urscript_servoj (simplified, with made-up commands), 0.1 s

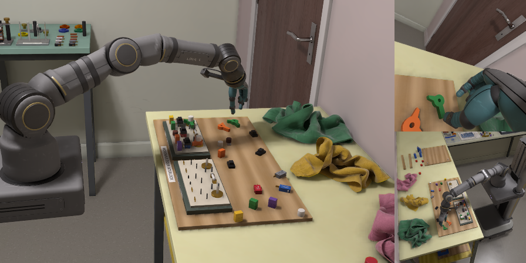R joints -28 65 -26 41 48 48 -42, 657 260 70, -1 0 -100, 74 67 -1, 20, tips 13 16 104, 13 62 105, 5 37 62. Torso joints 508. Base. Camera 169 -1134 676, 23 88 -43, 97 -23 4
servoj([-0.4925, 1.1303, -0.4524, 0.7123, 0.8440, 0.8396, -0.7395])
rq_move(191)
set_thumb([0.013, 0.016, 0.104])
set_index([0.013, 0.062, 0.105])
set_middle([0.005, 0.037, 0.062])
set_torso([0.508])
set_base([0.000, 0.000, 0.0000])

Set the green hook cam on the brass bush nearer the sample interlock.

servoj([-0.4796, 1.2188, -0.4471, 0.6114, 0.8429, 0.8275, -0.7074])
set_middle([0.005, 0.036, 0.063])
